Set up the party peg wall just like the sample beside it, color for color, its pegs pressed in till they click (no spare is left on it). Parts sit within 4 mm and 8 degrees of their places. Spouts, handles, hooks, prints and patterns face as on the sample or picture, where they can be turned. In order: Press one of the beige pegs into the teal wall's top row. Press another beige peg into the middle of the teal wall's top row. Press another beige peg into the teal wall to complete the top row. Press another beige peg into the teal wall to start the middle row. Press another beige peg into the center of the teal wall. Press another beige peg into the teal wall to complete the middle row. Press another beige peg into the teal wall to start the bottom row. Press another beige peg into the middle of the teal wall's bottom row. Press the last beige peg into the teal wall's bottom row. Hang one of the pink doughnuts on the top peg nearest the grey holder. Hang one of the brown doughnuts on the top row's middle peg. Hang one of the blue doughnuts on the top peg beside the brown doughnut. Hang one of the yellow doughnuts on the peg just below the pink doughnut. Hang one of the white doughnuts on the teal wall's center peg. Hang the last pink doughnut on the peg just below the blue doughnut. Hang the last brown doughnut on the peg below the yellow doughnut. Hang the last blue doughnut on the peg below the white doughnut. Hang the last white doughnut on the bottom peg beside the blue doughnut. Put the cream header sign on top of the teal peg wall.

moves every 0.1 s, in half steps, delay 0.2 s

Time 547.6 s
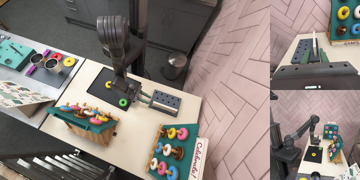C566 R520702320588532464462500407032e475594354

R527510494
R553520484500498500500
R562522481
R550516484500500500468
R532510490
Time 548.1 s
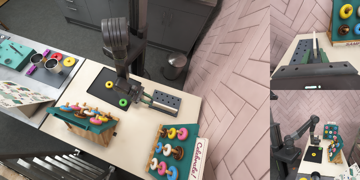C566 R526705318588533465463500407032e480596352

R513502496
R504500502
hold
hold
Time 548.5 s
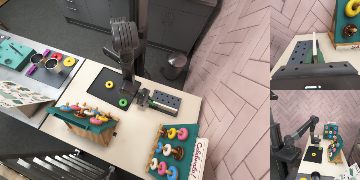C566 R534707315588533465463500407011e487599351

hold
hold
R499466501
R494432500
R478412493501500499500
